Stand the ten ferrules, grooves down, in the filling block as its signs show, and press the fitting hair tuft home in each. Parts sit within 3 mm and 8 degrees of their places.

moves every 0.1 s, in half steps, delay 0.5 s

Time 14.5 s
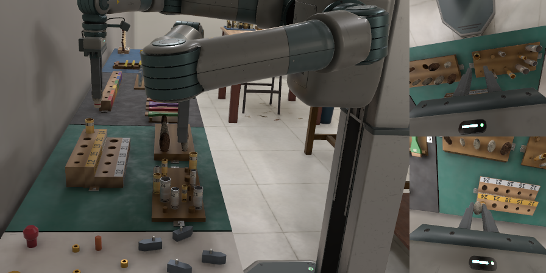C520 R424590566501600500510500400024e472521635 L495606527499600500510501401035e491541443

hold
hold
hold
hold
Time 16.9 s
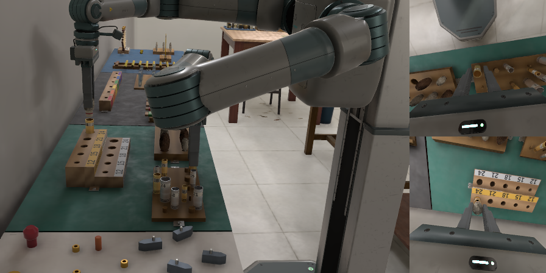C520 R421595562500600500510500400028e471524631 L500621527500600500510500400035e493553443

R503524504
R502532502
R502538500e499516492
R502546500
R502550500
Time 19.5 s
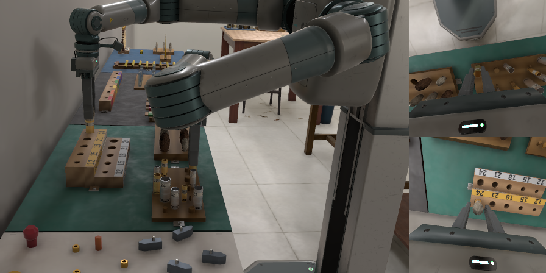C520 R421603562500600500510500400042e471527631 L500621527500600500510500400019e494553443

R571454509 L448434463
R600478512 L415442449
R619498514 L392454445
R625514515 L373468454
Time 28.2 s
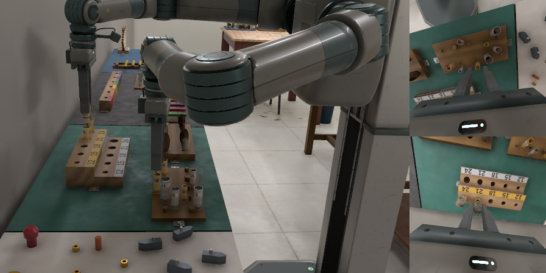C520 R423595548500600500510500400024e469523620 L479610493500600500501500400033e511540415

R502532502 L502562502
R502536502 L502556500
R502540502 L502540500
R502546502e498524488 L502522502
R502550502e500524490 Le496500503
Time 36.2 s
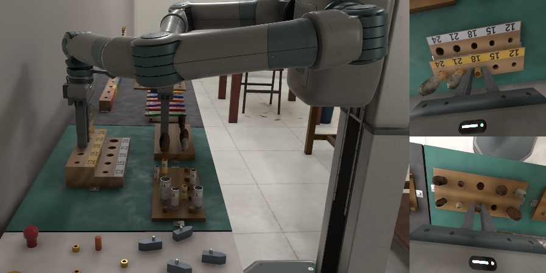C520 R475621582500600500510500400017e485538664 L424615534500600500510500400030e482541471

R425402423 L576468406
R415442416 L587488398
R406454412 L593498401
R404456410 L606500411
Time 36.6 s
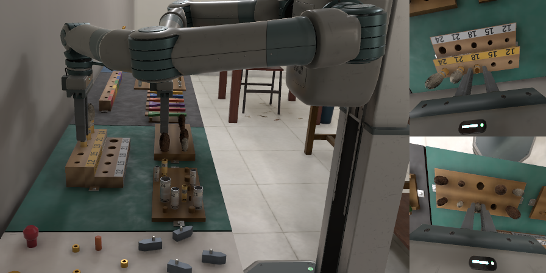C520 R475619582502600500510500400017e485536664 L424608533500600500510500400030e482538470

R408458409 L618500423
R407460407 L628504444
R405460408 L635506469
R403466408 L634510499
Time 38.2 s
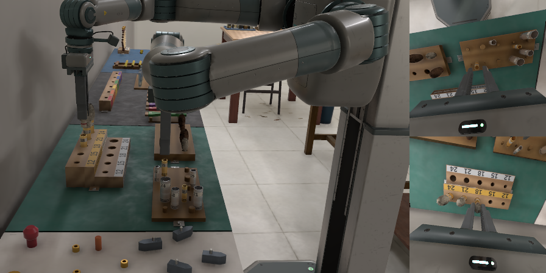C520 R424596534500600500510500400017e469524607 L481611518500600500510500400030e496542434

R503498504
L501498504
R503498504
hold
L502498502
hold
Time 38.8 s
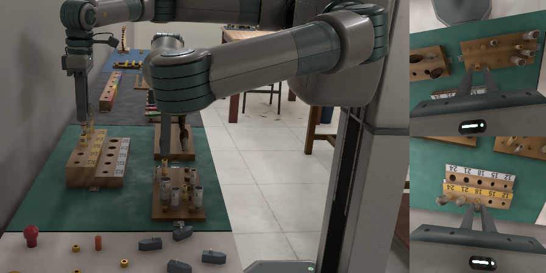C520 R424596534500600500510500400020e469524606 L481611518500600500510500400030e496543435

R502498502
R500506502 L502506500
R500518502 L502522500
R500530502 L502540500
R500532502 L502554502
R500534502 L502554502
R500536502 L502546502
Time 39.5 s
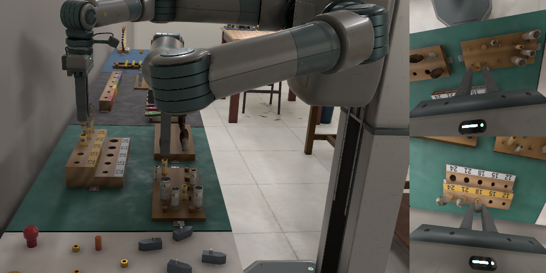C520 R424596534500600500510500400020e469524607 L481611518500600500510500400030e496543435

R502542502 L500528502
R502550502
R502546502 L502504500
R503536504
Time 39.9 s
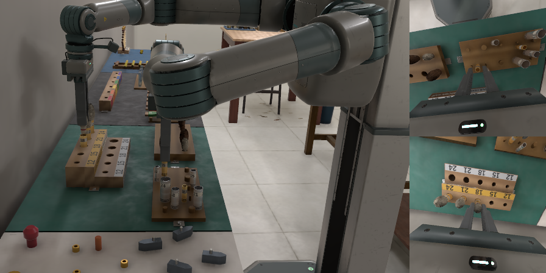C520 R424600534500600500510500400021e469527607 L481616518500600500510500400030e496546435

R503528504 L500502500
R503512504
R503506504
R503504504
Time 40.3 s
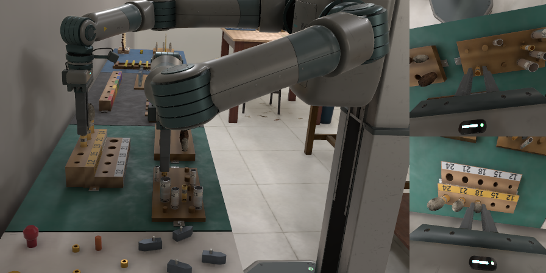C520 R424606534500600500510500400021e469530606 L481622518500600500510500400030e497550435

hold
hold
hold
hold
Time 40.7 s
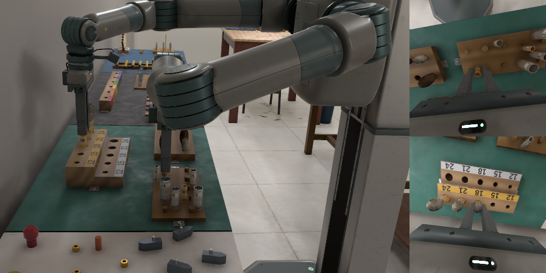C520 R424606534500600500510500400021e469531606 L482623518500600500510500400030e497550435

R503502504500500500511
R503500504500500500515 L500498500500500500470
hold
R502494502
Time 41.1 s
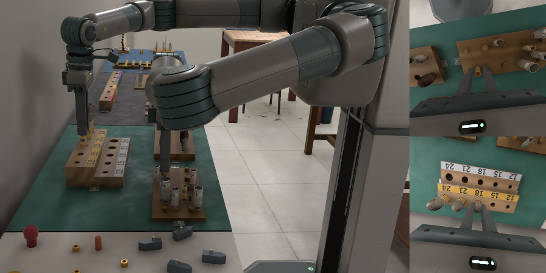C520 R424606534500600500510500400021e469530606 L481623518500600500510500400030e497550435

L502498502
R502494500
R502488500
R502478500 L502498502
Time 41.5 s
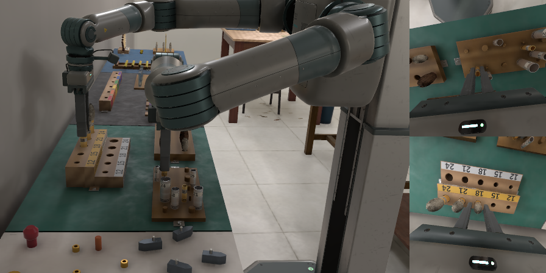C520 R424607534500600500510500400036e469531607 L481623518500600500510500400014e497550435

R502460502 L502490502
R505442505 L502480502
R514420518 L502462502
R525408536 L498450500
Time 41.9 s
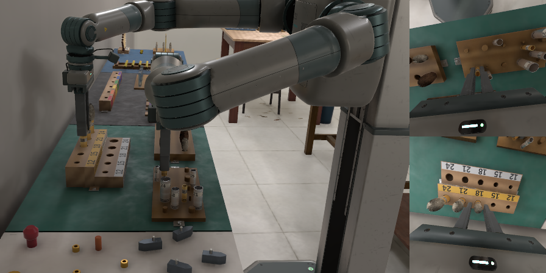C520 R424606534500600500510500400036e469530607 L481623518500600500510500400014e497550435

R547418566 L480442502
R566442593e511462612 L456440504
R585476608 L430450505
R596498612 L407458505
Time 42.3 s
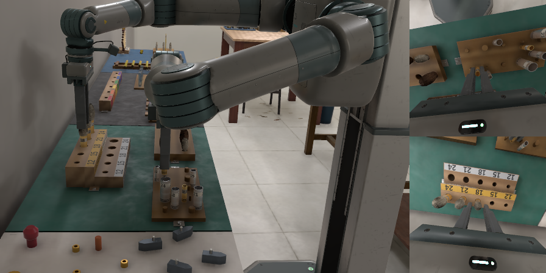C520 R424600535500600500510500400036e469527607 L481621518500600500510500400014e497549435

R609518602 L397468505
R618526590 L391474504
R629534571 L391478502
R636538554 L389482504
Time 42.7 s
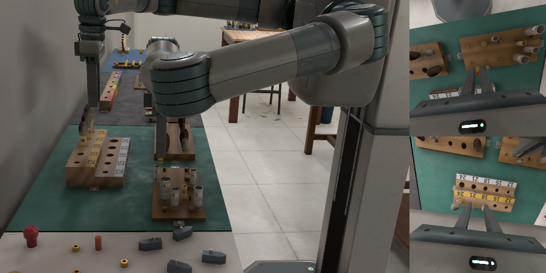C520 R433587547499600500510500400036e470518624 L475611518500600500510500400014e495543436

R642542530e517524546 L389484502
R644544508e505526517 L389488504
R641546484e494528487 L392492502
R636550464 L398496501
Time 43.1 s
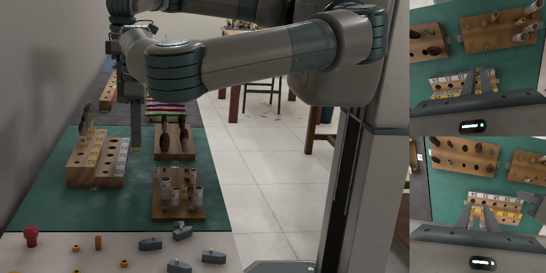C520 R448590561499600500510500400036e474519640 L460607519501600500510500400014e492540439

R619550453 L413504500
R599548451 L429510501
R568544461 L455518500
R542538474 L478520500
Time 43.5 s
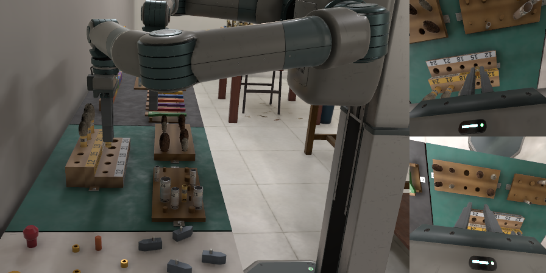C520 R470597566499600500510500400036e477522650 L442605520501600500510500400014e489537447

R520524488 L494514501
R509512496 L500508502
hold
R504500499
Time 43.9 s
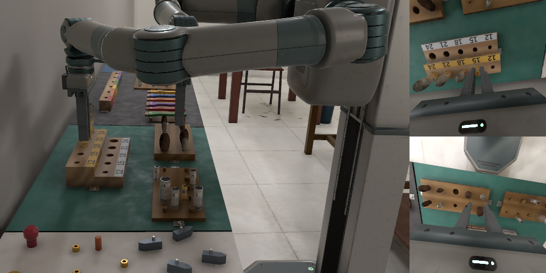C520 R490606558499600500510500400036e473530640 L427606520501600501510500400014e485536457

L502498500
hold
hold
hold
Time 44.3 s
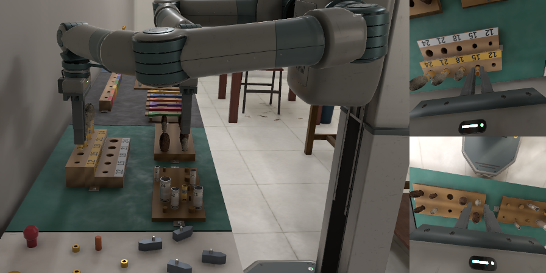C520 R492609557500600500510500400036e473532638 L426608520500600500510500400014e485537458

R502498498
L504496499
hold
hold
L502498500
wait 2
R502514500 L502506500
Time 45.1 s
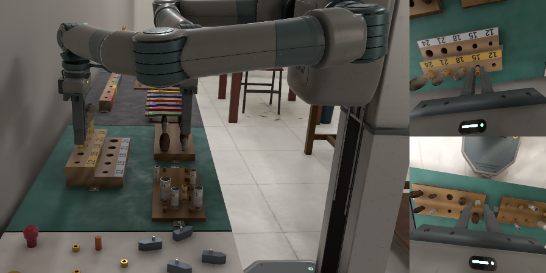C520 R493609556500600500510500400036e473533638 L426608520500600500510500400014e485537458

R502532500e501518496 L500514500
R502552500 L500520498
R500562500 L500520500
R502556500 L502520500
R502542500 L502520500
R502522500 L504520499
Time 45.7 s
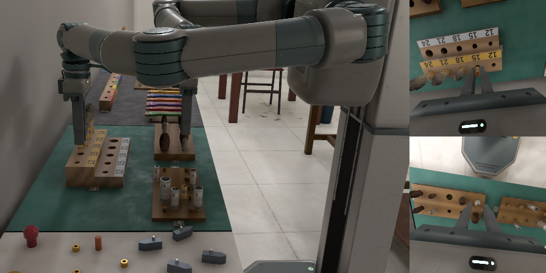C520 R493611556500600500510500400036e473534638 L426609520500600500510500400014e485538458

L502518500
hold
hold
L502500500
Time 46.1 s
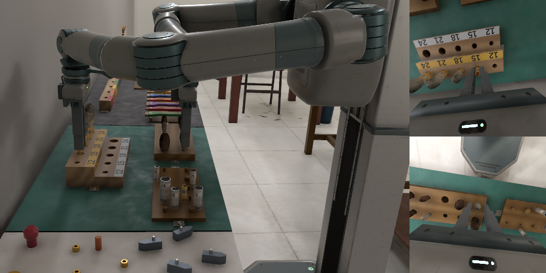C520 R492620556500600500510500400036e473538637 L425612520500600500510500400014e485539459

hold
hold
R502498500500500500465 L502498500500500500513
hold
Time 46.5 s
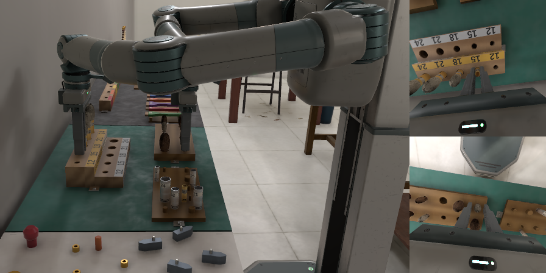C520 R492622556500600500510500400036e474541637 L425615520500600500510500400014e485541459

hold
hold
R502494500 L504494499
R502486500 L504486499
R502472500 L502472500
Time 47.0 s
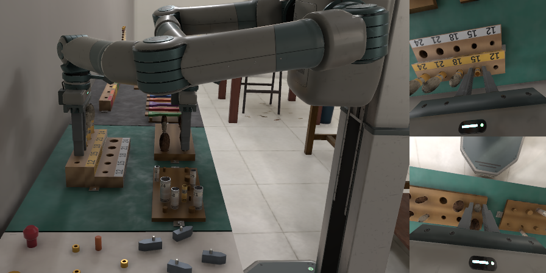C520 R492622556500600500510500400018e474541637 L425615520500600500510500400027e485541459

R502456500 L502458500
R496434501 L515450493
R484412501 L541450480
R459400499 L571458464
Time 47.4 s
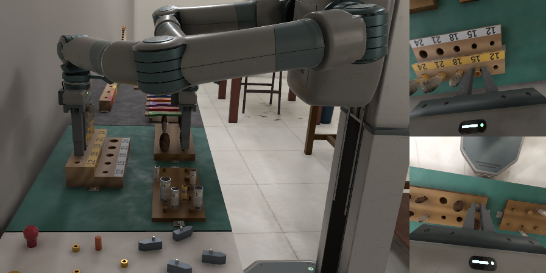C520 R492621556500600500510500400014e474541637 L425615520500600500510500400027e485541459

R430402495 L597472451
R402416488 L611482443
R384434479e498452488 L619492439
R374450469 L621498439e551500405
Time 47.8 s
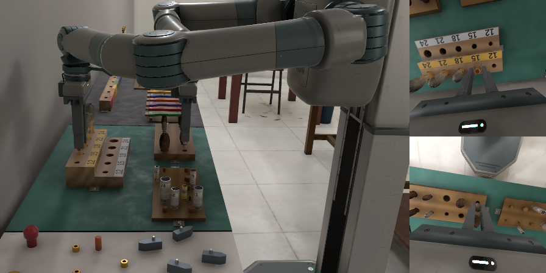C520 R491612556500600500510500400014e473534638 L427608519500600500510500400027e485537456

R370464457 L621502439e554504410
R372472447 L621500439
R376482438 L623504438
R381488427 L623506438
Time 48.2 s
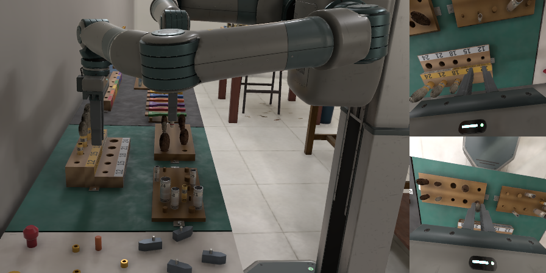C520 R480599555500600500510500400014e473526639 L441604512499600500510500400027e490536444

R383492418 L623508438
R390496411 L621510441
R395500406 L620512443
R405508408 L610516447
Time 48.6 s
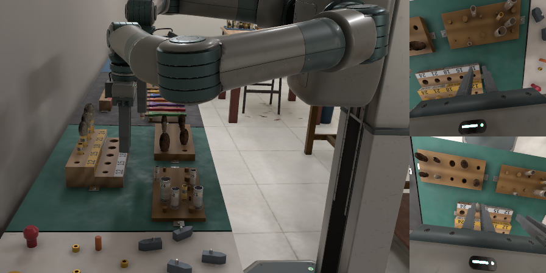C520 R457593547501600500510500400014e471520630 L463605501499600500510501400027e502537425

R419518415 L597520453
R441528434 L575524466
R464534460 L549526479e531508480
R484530481 L525522491
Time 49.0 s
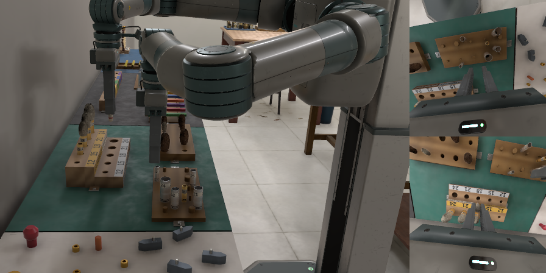C520 R440592535502600500510500400014e469520617 L480606492499600501510501400027e510538415

R495520495
hold
hold
hold
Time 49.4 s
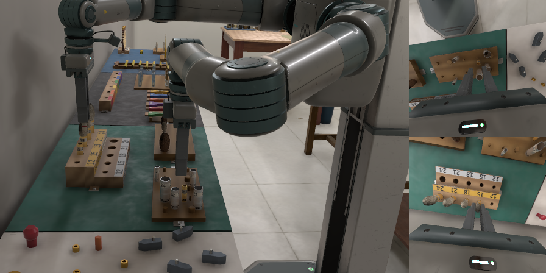C520 R426595521501600500510500400014e470524594 L495610484500600501510501400027e523540404

hold
hold
hold
R503498506 L501498504
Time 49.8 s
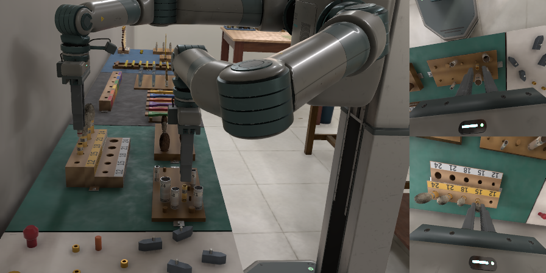C520 R425598520500600500510500400015e470525593 L496612484500600500510500400027e524540403

hold
L501498504
L501498504
hold
hold
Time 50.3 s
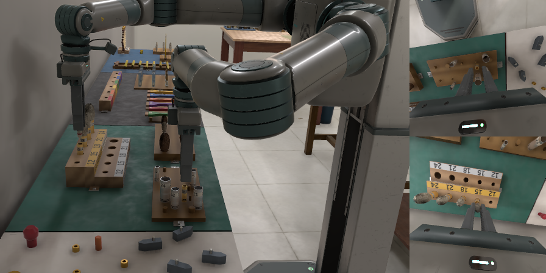C520 R425598520500600500510500400017e470525593 L496612483500600501510500400027e524540403

hold
R500510502 L502514502498490500500
R500524502 L500530502498482500500
R500532502 L500546502500482500500
R500534502 L500550502
R500534502 L502544502
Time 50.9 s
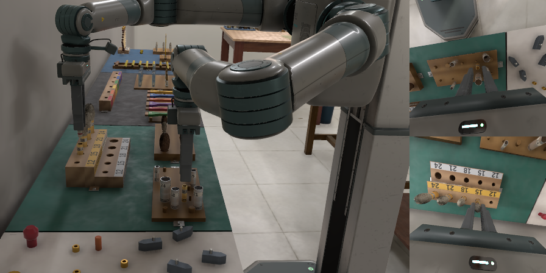C520 R426598520500600500510500400017e470525593 L496612484500600500510500400027e523540404

R502538502 L502532502
R503546504 L503518504
R503550504
R503538504
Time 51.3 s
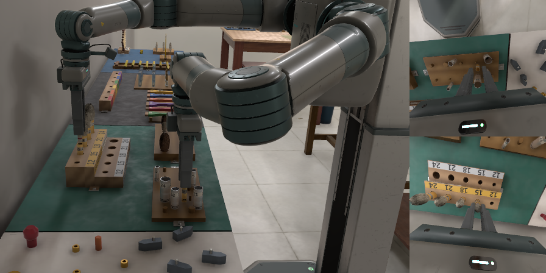C520 R425602520500600500510500400017e470527593 L496617484500600500517500402027e523543404

R503534504
R503522504
R503508504
R503504504 L498500500
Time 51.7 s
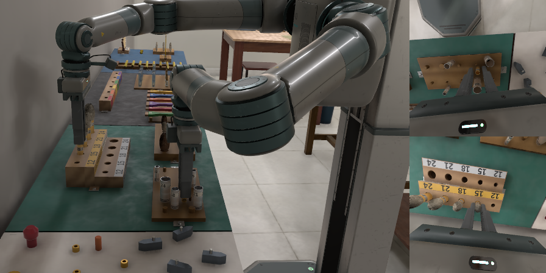C520 R425608520500600500510500400017e470531592 L496622484500600500518500402027e524547404

hold
hold
hold
hold
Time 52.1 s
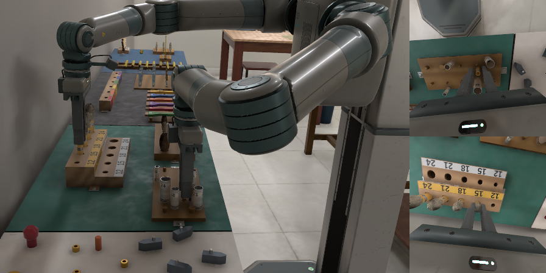C520 R425608520500600500510500400017e470531592 L496623484500600500518500402027e524547405

R503502504500500500512
R503500504500500500515 L502498502498500500473
hold
hold
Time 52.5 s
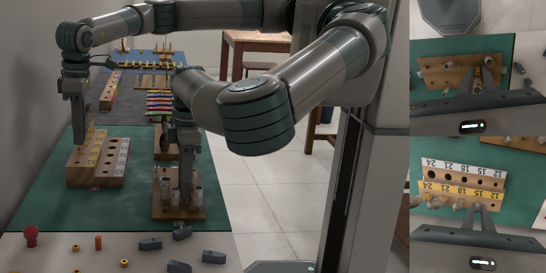C520 R425608520500600500510500400017e470531592 L496623484500600500518500402027e524547404

hold
R502494502 L500496502
R502488502 L500490502
R502478502 L500480502
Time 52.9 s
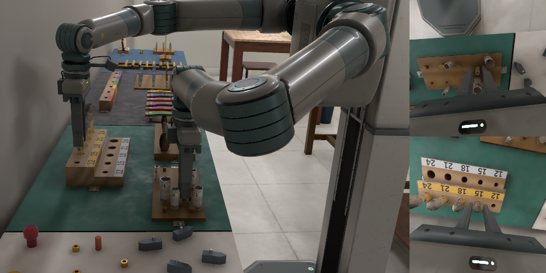C520 R425608520500600500510500400032e470532593 L496623484500600500518500402013e524547404

R503462504 L502462502
R503448506500500500497 L500446502
R514432520 L493428505
R525424538 L483418509500502500500
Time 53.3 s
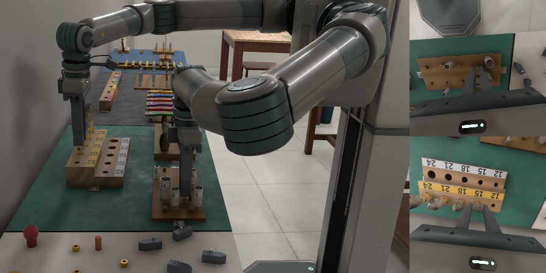C520 R425608520500600500510500400032e470531593 L496623484500600500518500402011e524547405

R543434567 L460416516
R560454593 L437422524500504500500e455454531
R569478609 L414438530
R575494616 L401454535500504500500
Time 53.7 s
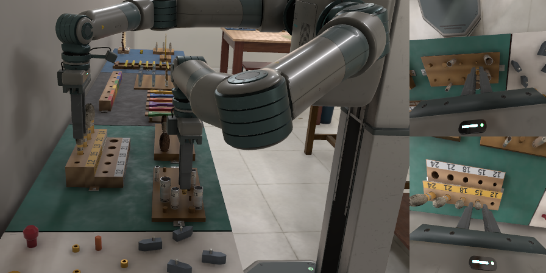C520 R425602521500600500510500400029e470528593 L496617484500600500518500402011e524544404

R577506618 L393472536
R579514616 L389484537500504500500
R579520616 L389496537
R577526616 L389502539500504502500
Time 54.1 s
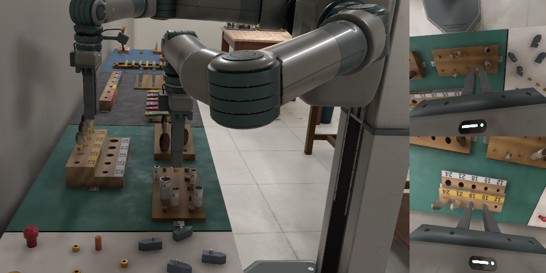C520 R434592533499600500510500400029e469521611 L487602487500600500517500401011e517536408

R577528616 L389506539
R577530616 L387508539499504504500
R576532614 L387510537
R574532614e553514608 L389514537498504502500
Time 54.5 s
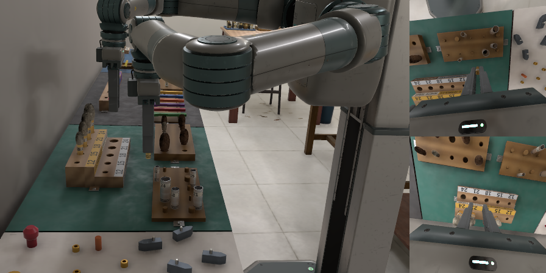C520 R446593552499600500510500400029e472522633 L469599492501600500515500401011e507534417

R574534612 L391516535
R573536606 L396520534500504502500
R567538595 L412522529501504504500
R556538581 L429526523
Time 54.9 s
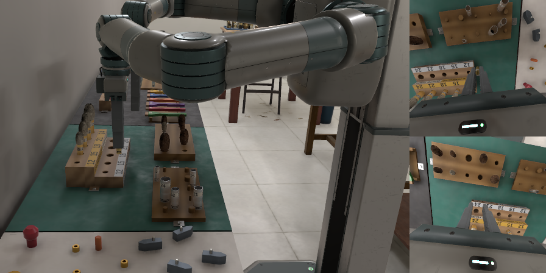C520 R456598568499600500510500400029e476524648 L453600498501600500513500401011e501535426

R539534554 L454526515
R524530530 L475526507
R510522512 L490518500
hold
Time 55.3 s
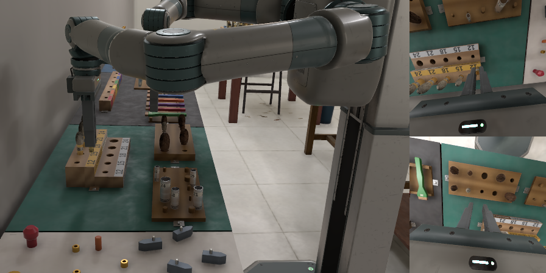C520 R469604588500600500510500400029e488527671 L433603504501600500511500401011e491536442

hold
hold
hold
hold
